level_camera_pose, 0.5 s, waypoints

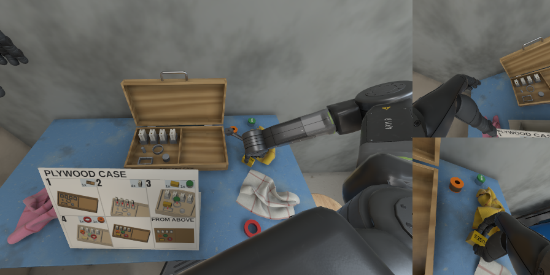R 191 616 387, -7 99 -10, 60 12 79, 21, tips 15 27 124, 24 64 125, 6 63 125, -9 40 57, -21 41 52. L -353 153 275, 0 100 0, 37 0 -93, 96, tips 15 12 123, 21 -106 124, 4 -106 125, -13 -107 122, -28 -104 102. Base. Head -22 50. Camera 648, 0 77 63, 100 0 0
R548654347493599490560512579021t500500500i500500500m500500500r500500500l500500500 L412538319500600500537500407096t500500500i500500500m500500500r500500500l500500500 B500500500 E500500

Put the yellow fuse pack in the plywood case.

R545643348494599490559512580006t501515496i499492497m500493497r499503498
